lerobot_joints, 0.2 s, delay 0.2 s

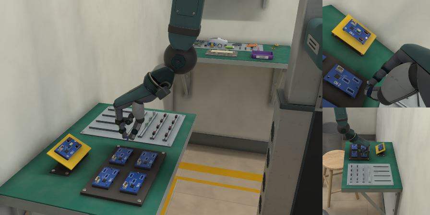R joints 87 56 118 -33 9, 105 -505 48, 10 -5 -99, -8 -100 4, 0, tips 15 36 124, 16 54 126, 6 44 72. Torso joints 755. Base. Camera 742 -257 427, -88 -22 -41, -25 97 0
{"j1.pos": 87.1, "j2.pos": 55.5, "j3.pos": 117.5, "j4.pos": -33.0, "j5.pos": 9.2, "grip.pos": 0, "thumb_x.pos": 15.4, "thumb_y.pos": 36.1, "thumb_z.pos": 124.2, "index_x.pos": 16.2, "index_y.pos": 54.4, "index_z.pos": 125.7, "middle_x.pos": 6.5, "middle_y.pos": 43.7, "middle_z.pos": 72.1, "t1.pos": 755.2, "forward.pos": 0.0, "left.pos": 0.0, "turn_left.pos": 0.0}

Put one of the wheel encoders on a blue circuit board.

{"j1.pos": 87.3, "j2.pos": 55.5, "j3.pos": 117.6, "j4.pos": -33.0, "j5.pos": 9.1, "grip.pos": 0, "thumb_x.pos": 15.0, "thumb_y.pos": 37.5, "thumb_z.pos": 124.3, "index_x.pos": 16.0, "index_y.pos": 52.5, "index_z.pos": 125.1, "middle_x.pos": 6.5, "middle_y.pos": 43.7, "middle_z.pos": 72.5, "t1.pos": 755.2, "forward.pos": 95.0, "left.pos": 0.0, "turn_left.pos": 0.0}
